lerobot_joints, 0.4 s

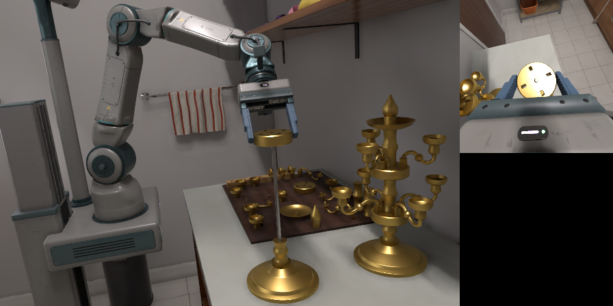R joints 18 13 -16 101 -44 55 88, 430 -388 337, -9 -67 -73, -99 15 -1, 79. Torso joints 512. Base. Camera 209 -1083 479, 18 96 -23, 97 -20 -10
{"j1.pos": 17.9, "j2.pos": 13.1, "j3.pos": -15.7, "j4.pos": 100.5, "j5.pos": -43.8, "j6.pos": 55.2, "j7.pos": 88.3, "grip.pos": 72, "t1.pos": 511.7, "forward.pos": 0.0, "left.pos": 0.0, "turn_left.pos": 0.0}

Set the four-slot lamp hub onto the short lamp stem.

{"j1.pos": 17.4, "j2.pos": 15.1, "j3.pos": -16.4, "j4.pos": 104.3, "j5.pos": -46.1, "j6.pos": 50.9, "j7.pos": 93.0, "grip.pos": 62, "t1.pos": 511.8, "forward.pos": 0.0, "left.pos": 0.0, "turn_left.pos": 0.0}
